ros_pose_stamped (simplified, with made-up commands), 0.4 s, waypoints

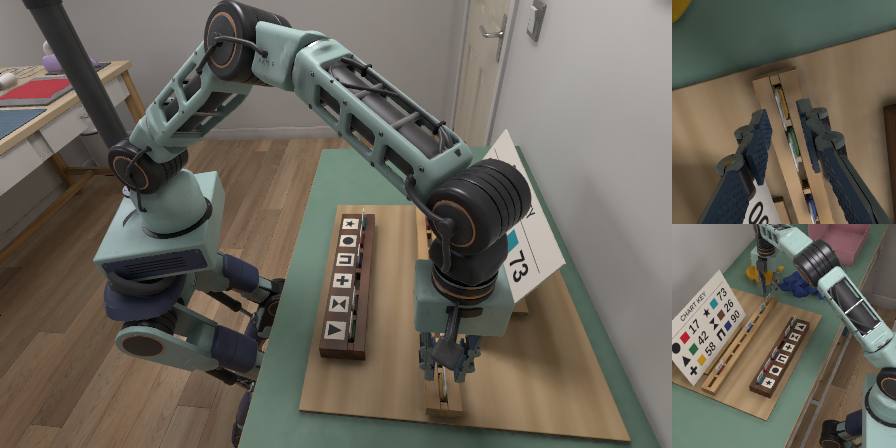R 472 -436 95, 0 -1 -100, -97 26 0, 28. Camera 333 -673 592, 4 75 -66, 99 -14 -9
pose: {position: {x: 0.4723, y: -0.4365, z: 0.0954}, orientation: {x: 0.608, y: -0.794, z: 0.003, w: 0.003}}
gripper: {position: 0.0280}

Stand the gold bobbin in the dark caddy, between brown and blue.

pose: {position: {x: 0.4754, y: -0.4368, z: 0.0691}, orientation: {x: 0.609, y: -0.793, z: 0.005, w: 0.002}}
